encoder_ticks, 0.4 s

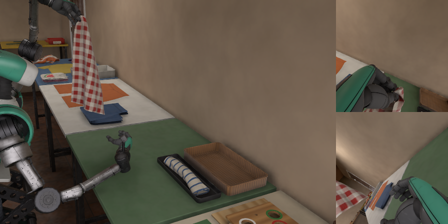R joints 32 32 -11 94 121 -59 17, 541 -105 118, -31 94 10, 95 31 1, 54, tips 15 12 125, 21 81 126, 4 81 125, -12 81 122, -28 84 109. L joints 152 28 -55 72 78 -109 98, 458 112 634, 42 -63 -65, -81 -58 4, 0, tips 16 -43 125, 25 -51 126, 5 -45 124, -13 -47 122, -28 -49 109. Torso joints 150. Base. Camera 68 -1526 768, 44 83 -33, 89 -46 3
2407,2411,1924,3121,3429,1376,2246,54,15,12,125,21,81,126,4,81,125,-12,81,122,-28,84,109,3774,2371,1419,2862,2941,803,3163,0,16,-43,125,25,-51,126,5,-45,124,-13,-47,122,-28,-49,109,150,0,0,2048

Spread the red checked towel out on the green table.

2407,2411,1924,3122,3429,1376,2246,54,15,12,125,21,81,126,4,82,125,-12,82,122,-28,84,109,3774,2371,1419,2862,2941,802,3164,0,18,-70,112,19,-34,119,5,-40,121,-13,-48,122,-28,-50,109,150,0,0,2048
